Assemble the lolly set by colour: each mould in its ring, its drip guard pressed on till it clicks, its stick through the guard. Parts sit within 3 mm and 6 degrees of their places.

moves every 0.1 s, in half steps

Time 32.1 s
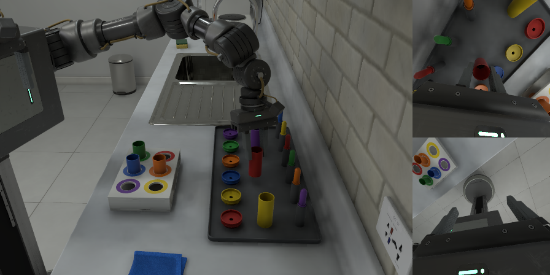C530 R400571407500600500460500408110e368502350 L525631451508598481407500463034e476553506

L392438528
L377446533
L370454536
L368460534e478466577
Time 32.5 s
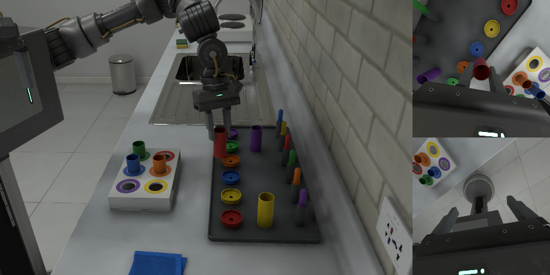C530 R400570407500600500460500408110e368502350 L500620457509598480407501463034e473543525

L368462534e476468565
L368464534e474468556
L377472533
L387480532
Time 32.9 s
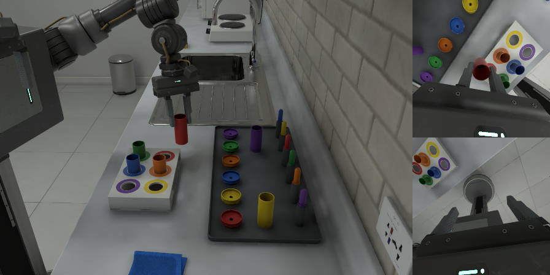C530 R400570407500600500460500408110e368502350 L475614464509598480407501463034e468537537

L415494523
L442506514
L470514506
L489514502
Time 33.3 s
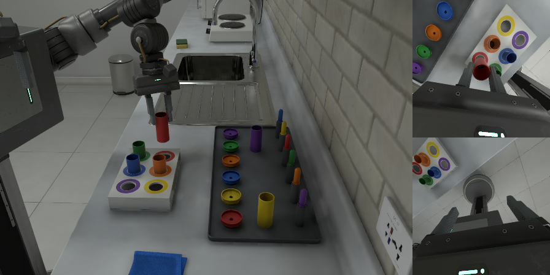C530 R400570407500600500460500408110e368502350 L465615467508598480407500463034e466536540

L498510500
hold
hold
hold
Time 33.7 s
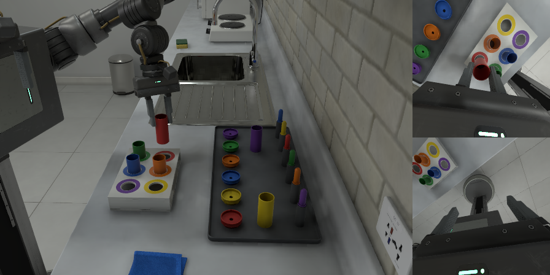C530 R400570407500600500460500408110e368502350 L465616467508598480407500463034e467537540

L500516500
L500534500
L500550500e514524491
L500554500
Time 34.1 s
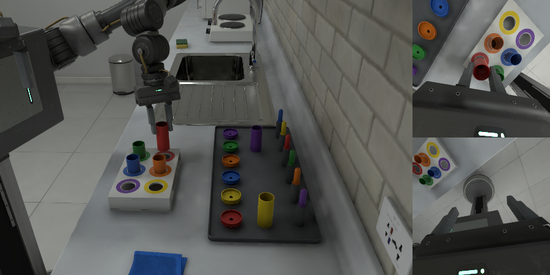C530 R400570407500600500460500408110e368502350 L465623467508598481407500463034e469540539

L498548500
L498540500
L500542500
L500548500
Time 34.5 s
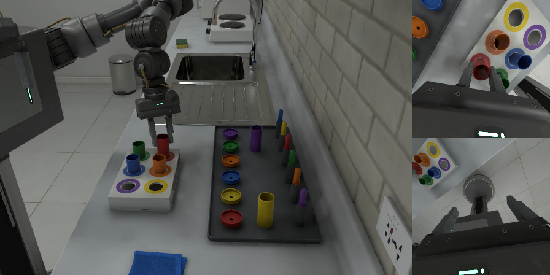C530 R400570407500600500460500408110e368502350 L465632467508598481407500463034e472546537

L500540500
L500524500
L500510500
hold
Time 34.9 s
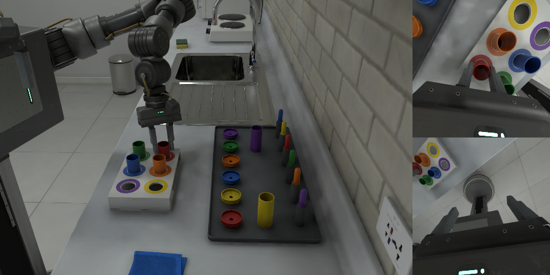C530 R400570407500600500460500408110e368502350 L465637467508598480407500463034e473550536

hold
hold
hold
L500500500500500500512
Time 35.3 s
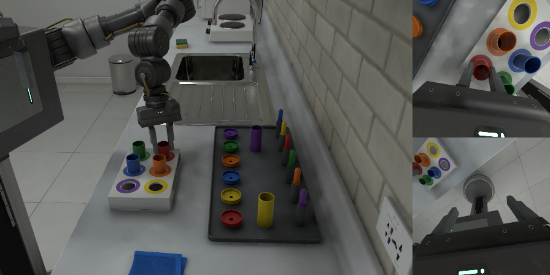C530 R400570407500600500460500408110e368502350 L465637467508598480407500463034e473550536

hold
hold
hold
hold
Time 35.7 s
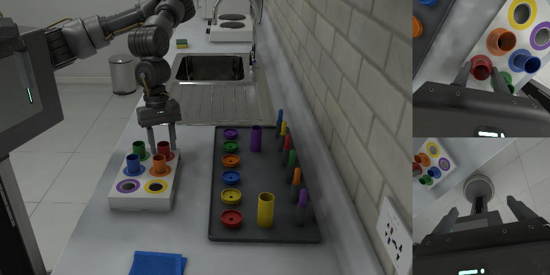C530 R400570407500600500460500408110e368502350 L465637467508598480407500463046e473550536

hold
L500484500
L500468500
L500456500
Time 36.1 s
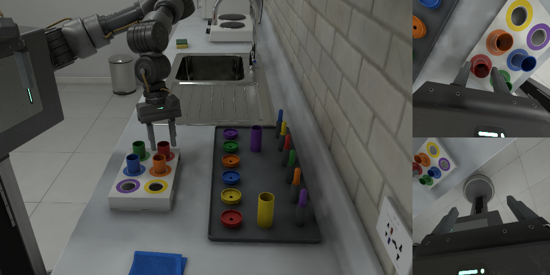C530 R400571407500600500460500408110e368502350 L465633467508598480407500463046e473548537

L504454503e484466509
L527462510
L555472520500500500505
L586482530
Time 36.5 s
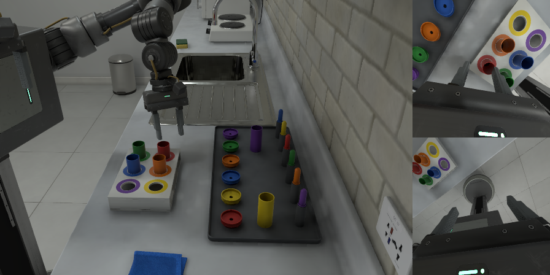C530 R400570407500600500460500408110e368502350 L472626469508598480407500463051e470544541

L606486539
L618490543
L620494543e497506516
L618496541e500502500
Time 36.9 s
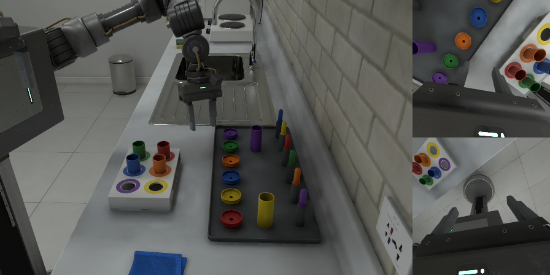C530 R400570407500600500460500408110e368502350 L495624478507598480407499463051e469547547

L620496542e504502489
L622498542e511506476
L620502542e516506464
L610506539e518506455
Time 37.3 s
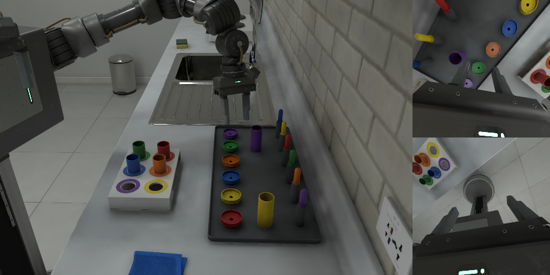C530 R400570407500600500460500408110e368502350 L517624485507598480407499463051e470547544

L595510534
L567514522
L542520513
L522520505
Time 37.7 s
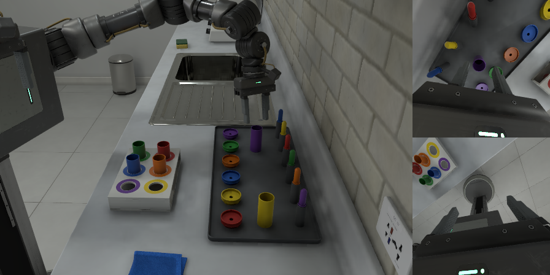C530 R400570407500600500460500408110e368502350 L532627490507598480407499463051e473550536

L508516502
L500508500
hold
hold
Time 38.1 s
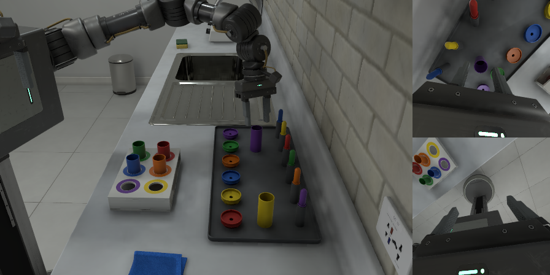C530 R400570407500600500460500408110e368502350 L532629491508598480407500463051e474551535

hold
L498514500
L498530500
L500544500
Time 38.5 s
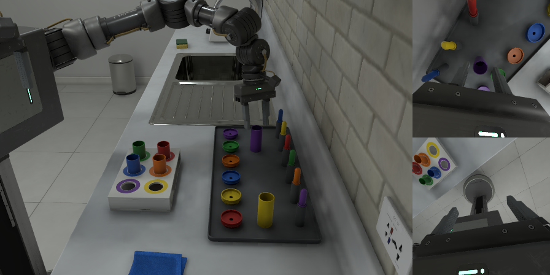C530 R400570407500600500460500408110e368502350 L532632490508598480407500463051e474553536

L500546500500500500480
L500534500
L500518500
hold
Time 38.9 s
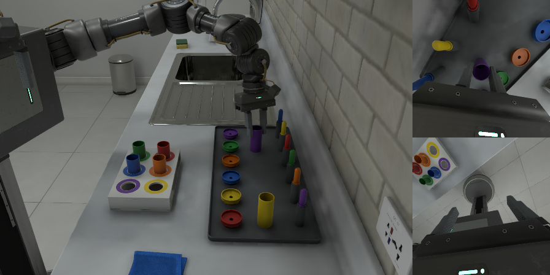C530 R400570407500600500460500408110e368502350 L532638490508598480407500463034e475557536

L498504500
hold
hold
hold
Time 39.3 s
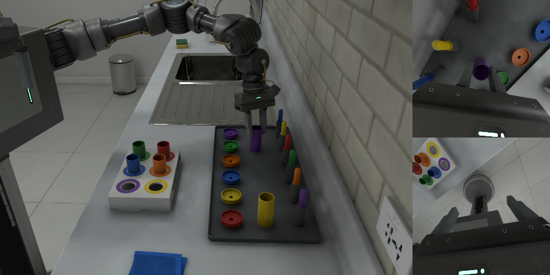C530 R400570407500600500460500408110e368502350 L532638490508598480407500463034e475557536

hold
L498488500
L493474496
L468456477
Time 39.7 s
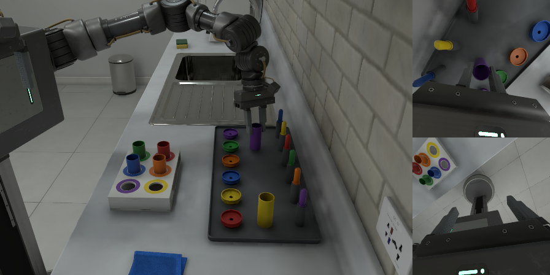C530 R400571407500600500460500408110e368502350 L532636490508598480407500463034e475556537

L439446459
L414446443e484460517
L399452434e486462509
L392462428e490468500
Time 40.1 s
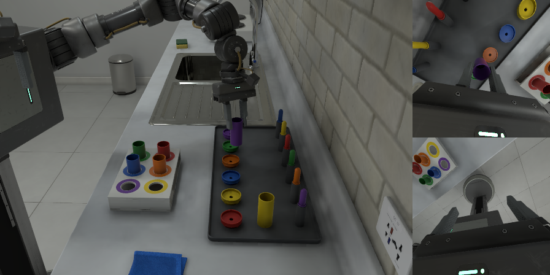C530 R400570407500600500460500408110e368502350 L514625478509598481407501463034e472548540

L392466428
L390468428
L392470428
L391470426
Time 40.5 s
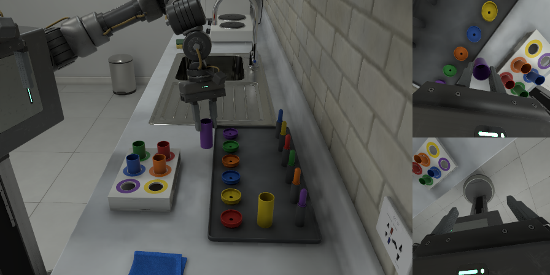C530 R400570407500600500460500408110e369502350 L492619464509598480407501463034e471543537

L389472426e495462444
L391474426
L389474426
L389478426
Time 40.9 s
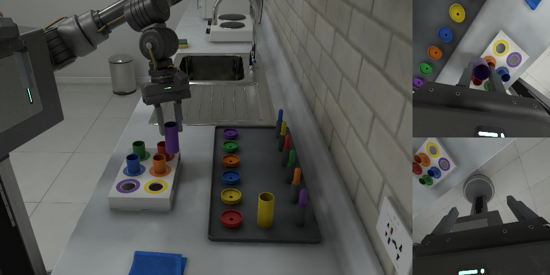C530 R400570407500600500460500408110e368502350 L470613449508598481407501463034e470536525

L389480426
L394488429
L403498435e480474410
L426512452
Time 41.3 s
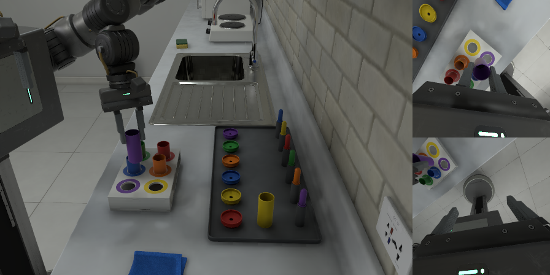C530 R400571407500600500460500408110e368502350 L449612435508598481407501463034e467530506

L455522470
L478524487500500502500
L495518497
hold
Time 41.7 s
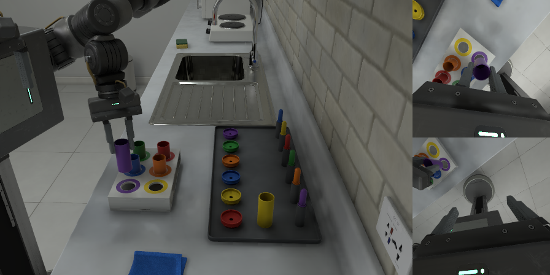C530 R400570407500600500460500408110e368502350 L445616433507598481407500463034e466531499

L500502500
hold
hold
hold
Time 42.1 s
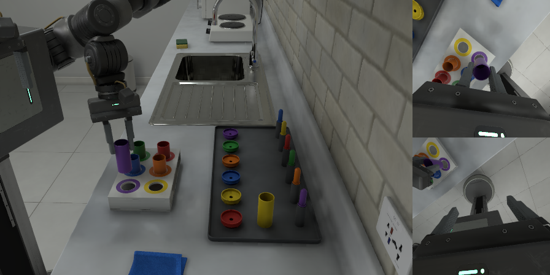C530 R400570407500600500460500408110e368502350 L445616433508598481407500463034e466532499

L502516500
L502534500
L500550500
L500554500
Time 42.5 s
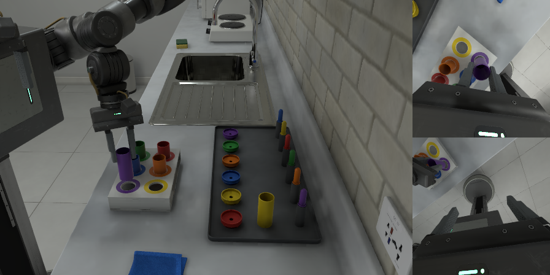C530 R400570407500600500460500408110e368502350 L445623433507598481407500463034e468536497

L500548500
L500542500
L500542500
L498548502
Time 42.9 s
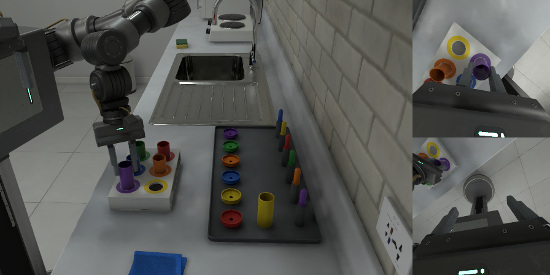C530 R400570407500600500460500408110e368502350 L446632433507598481407500463034e471543495

L500540500
L500526500
L500512500
hold
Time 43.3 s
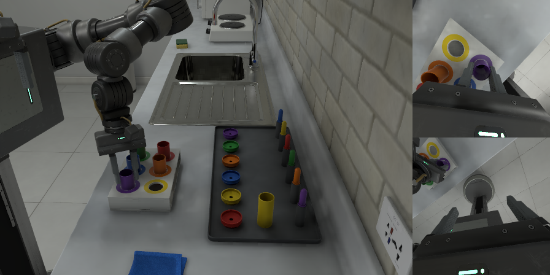C530 R400571407500600500460500408110e368502350 L446637433507598481407500463034e472548493

hold
hold
hold
L500500500500500500512
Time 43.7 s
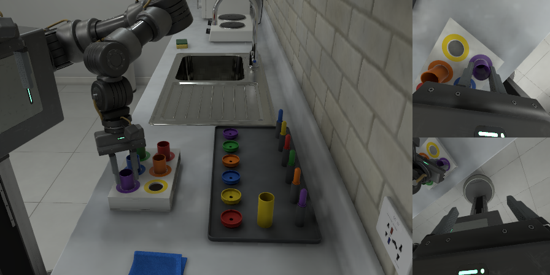C530 R400571407500600500460500408110e368502350 L445637433508598481407500463034e472548493

hold
hold
hold
hold
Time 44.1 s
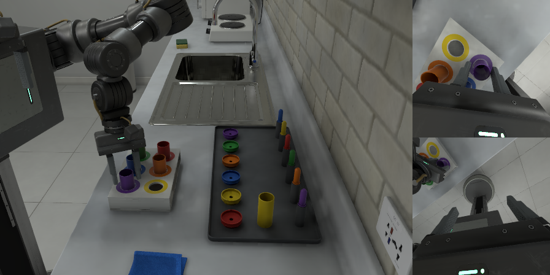C530 R400570407500600500460500408110e368502350 L445637433508598481407500463046e472548493

hold
L500482500e493480503
L500466500e490466508
L500456500
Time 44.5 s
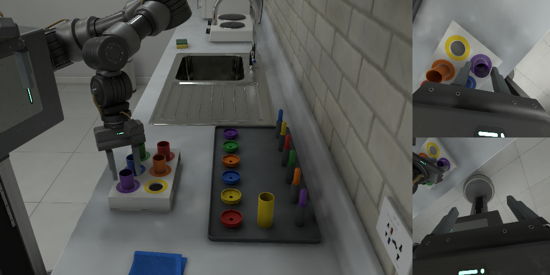C530 R400570407500600500460500408110e368502350 L446633433508598481407500463046e471544494

L504456499
L528464494
L557474483500500500505
L589484474498498500500
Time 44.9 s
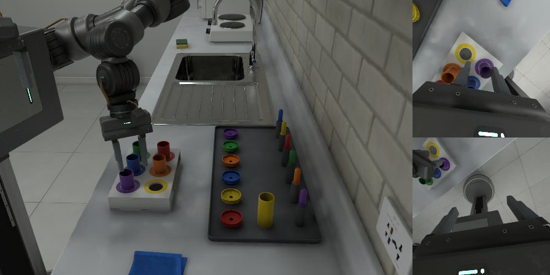C530 R400570407500600500460500408110e368502350 L453626430508598480407500463046e470540497

L611488466495496497500
L624490465493494496500e507512514
L626492465493494496500e504508503
L626494463491494496500
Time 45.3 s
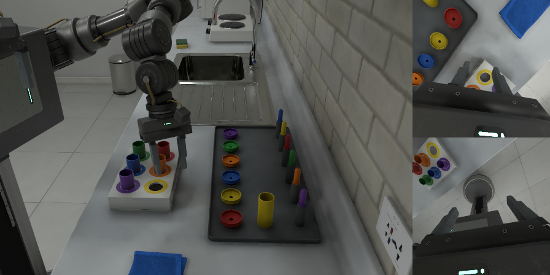C530 R400570407500600500460500408110e368502350 L478624423510597476409499459051e472543499

L624496463491494494500
L624498463491496494500
L627498461493496494500
L629500462493494494500e493522445
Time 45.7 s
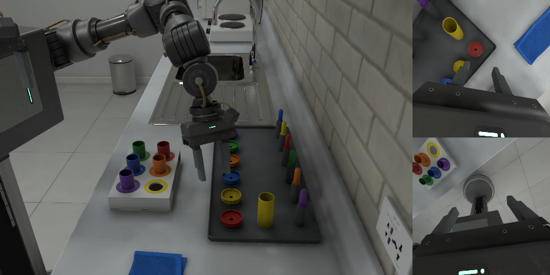C530 R400570407500600500460500408110e368502350 L503624416513595472410499457051e472547494

L622502462493496494500e488524430
L611506466e481530414
L596510471498498498500
L572516476
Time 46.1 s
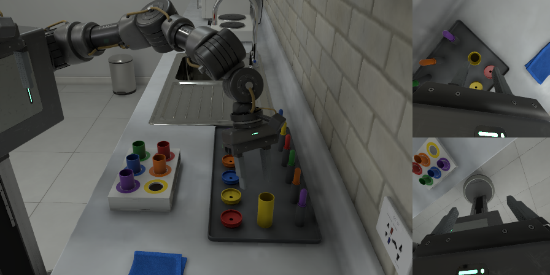C530 R400570407500600500460500408110e368502350 L524625410514594470411499455051e469554477

L546518483
L522518490
L507514495
L502508500
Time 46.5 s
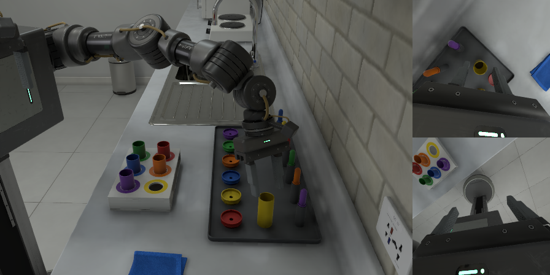C530 R400570407500600500460500408110e369502350 L528628408515594470411500455051e465561468

hold
hold
L498500498
hold
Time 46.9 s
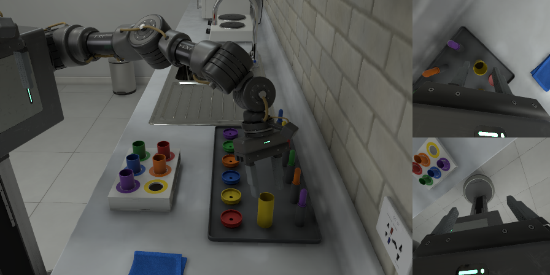C530 R400571407500600500460500408110e369502350 L528629408515594470411500455051e465561468

hold
L500514500
L500530500
L500542500
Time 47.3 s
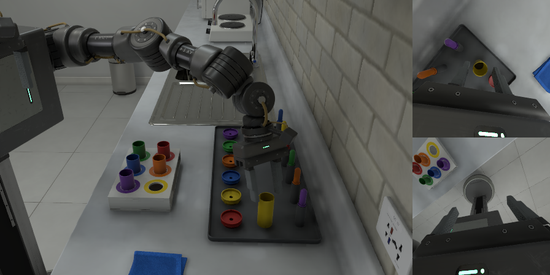C530 R400570407500600500460500408110e369502350 L528632408515594470411500455051e466563468

L500542500500500500480
L500534502
L500520502
hold
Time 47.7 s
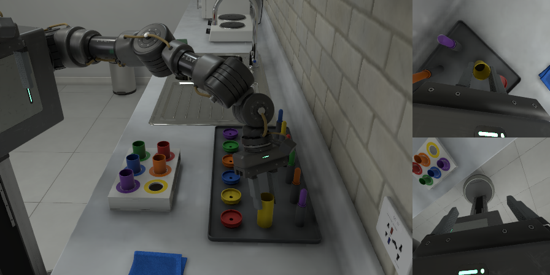C530 R400570407500600500460500408110e369502350 L528638408515594470411500455034e467566468

hold
hold
L500506500
hold
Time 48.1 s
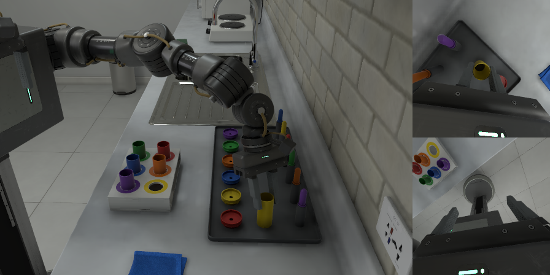C530 R400570407500600500460500408110e369502350 L528638408515594470411500455034e467566468

hold
hold
L498492500
L493476503
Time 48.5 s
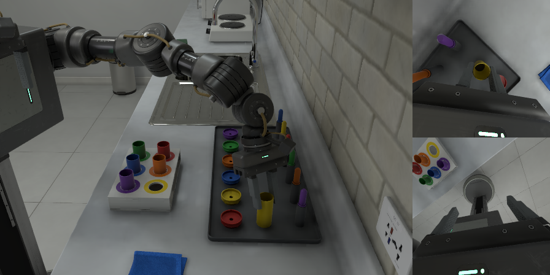C530 R400571407500600500460500408110e369502350 L528637408515594470411500455034e467566468

L471454510
L442442523e528428590
L413438533e529426614
L396444539e522438611
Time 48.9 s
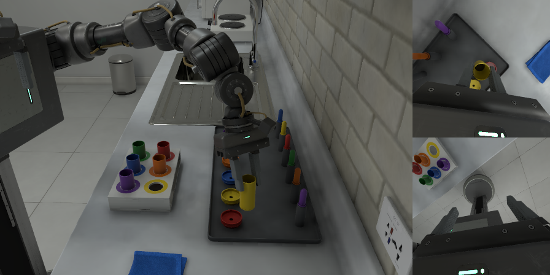C530 R400570407500600500460500408110e368502350 L515626413516594470411500455034e471554483

L387452542e514450599
L385462541e506458581
L383468541e500464569
L383468541e496468556
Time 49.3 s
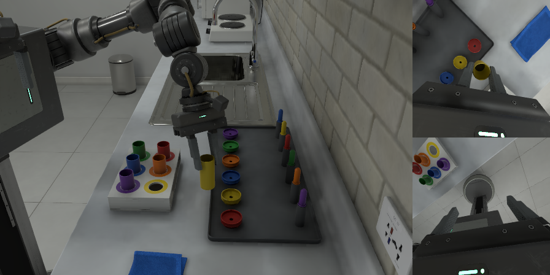C530 R400571407500600500460500408110e368502350 L493618421516594469411501455034e473545501

L383468543e494468548
L385472543e490468537
L396480537e490472527
L409488534e490476516
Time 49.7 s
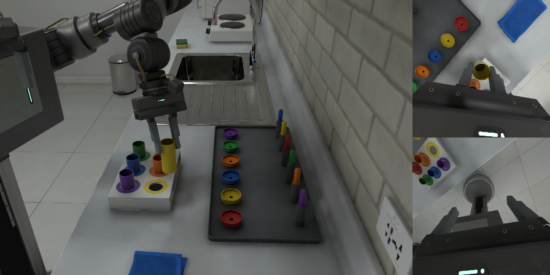C530 R400570407500600500460500408110e368502350 L471613429516594469411501455034e471539509

L434502523
L458512516
L478518508
L493514503
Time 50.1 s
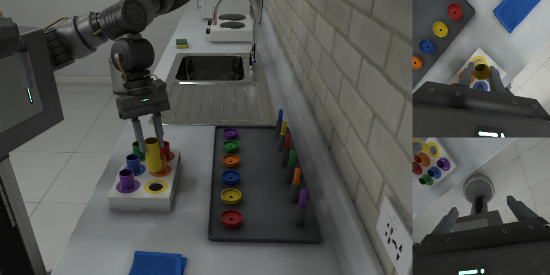C530 R400570407500600500460500408110e368502350 L463615432516594470411500455034e471538510

L500508500
hold
L498500500
hold
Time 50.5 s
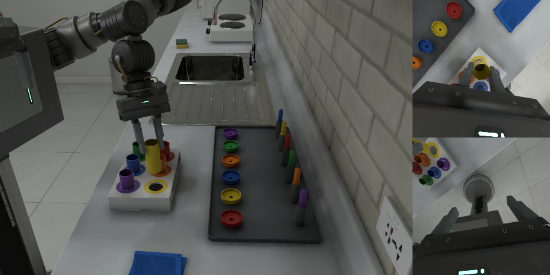C530 R400570407500600500460500408110e368502350 L463615432515594470411500455034e471538509

hold
L500516500
L500534500
L498552500
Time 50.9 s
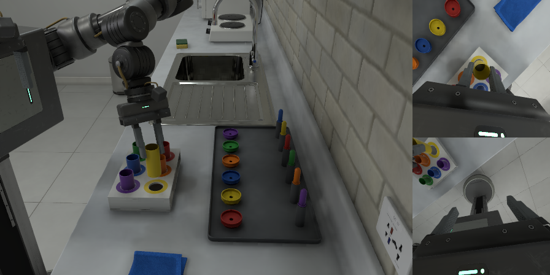C530 R400570407500600500460500408110e368502350 L463620432515594470411500455034e472540509

L500556500
L500550500
L500540500
L498542500
